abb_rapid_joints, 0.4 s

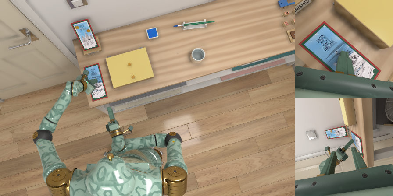R joints 42 10 -95 106 -23 -98 -153, 419 80 75, 96 28 -7, -7 -1 -100, 40. L joints 52 36 -48 87 -141 74 -32, 600 176 24, 39 -39 -83, -71 -70 0, 0. Torso joints 306. Base. Camera 251 -137 1471, 16 0 -99, -2 -100 -1
T_ROB_R: MoveAbsJ [41.6,9.7,-95.0,106.0,-23.4,-98.1,-152.9], vmax, fine, tool0;
T_ROB_R: g_MoveTo 40.0;
T_ROB_L: MoveAbsJ [51.9,35.5,-48.4,86.7,-141.5,74.3,-31.9], vmax, fine, tool0;
T_ROB_L: g_MoveTo 0.0;
Set_torso [305.6];
Set_base [0.0,0.0,0.0];

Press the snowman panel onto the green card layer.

T_ROB_R: MoveAbsJ [41.6,9.7,-95.0,106.0,-23.4,-98.1,-152.8], vmax, fine, tool0;
T_ROB_L: MoveAbsJ [46.6,40.7,-49.1,102.0,-146.8,76.2,-22.1], vmax, fine, tool0;
Set_base [0.0,0.2,0.0];
